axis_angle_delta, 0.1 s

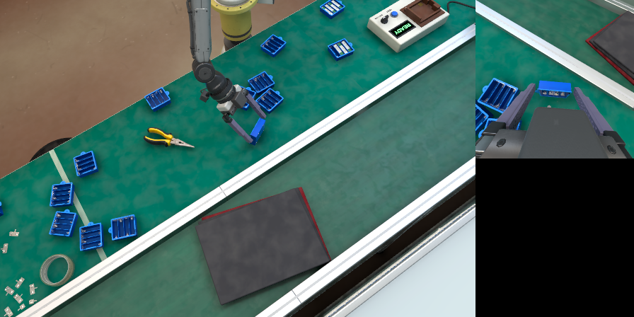R 464 158 806, 16 57 -81, 96 -27 0, 80. Camera 1034 299 1786, -42 -16 -89, -20 98 -8

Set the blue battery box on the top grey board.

position: 0.0 0.0 0.0; rotation: -0.67 0.64 0.37 0.1; gripper: 6.4
